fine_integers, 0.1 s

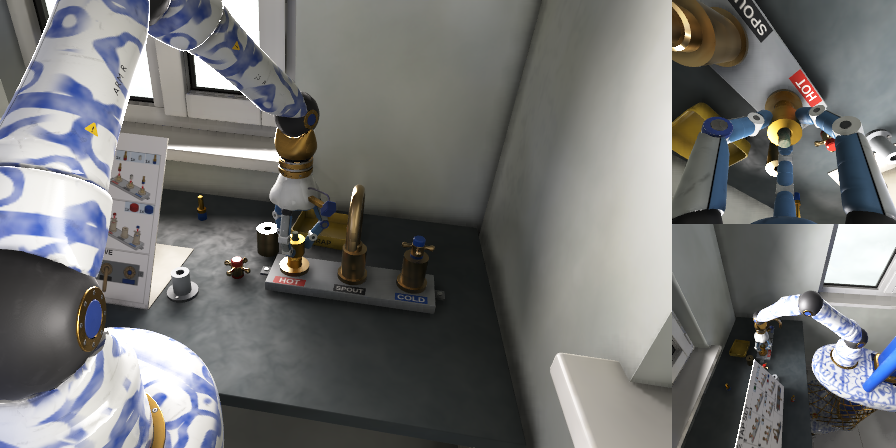R 560 36 79, 0 0 -100, -59 81 0, 30, tips 0 -23 145, 22 10 146, -17 12 146. Base. Camera -78 -299 564, 79 32 -52, 40 -91 6
55956,3582,7920,9733,-29831,45,2968,0,-2310,14547,2245,1024,14604,-1694,1197,14592,0,0,0

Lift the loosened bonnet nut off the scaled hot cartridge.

55967,3591,8793,9709,-29838,41,1494,0,-474,13665,-455,-376,13004,754,-33,13100,-5,11,2
